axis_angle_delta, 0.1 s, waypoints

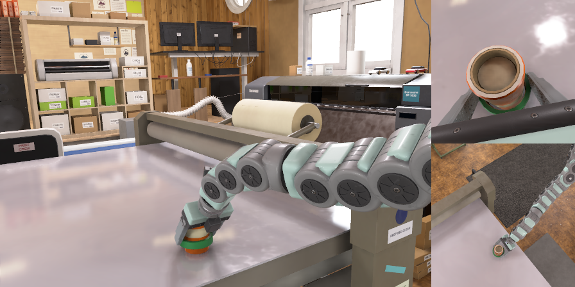R 856 144 41, 66 -4 -75, -6 -100 0, 87. Base. Camera 53 551 458, 84 -50 -19, -52 -85 -3

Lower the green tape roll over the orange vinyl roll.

position: -0.2 -0.1 -1.9; rotation: -0.19 -0.17 -0.97 0.8; gripper: 7.7
base: 0.0 0.0 0.0
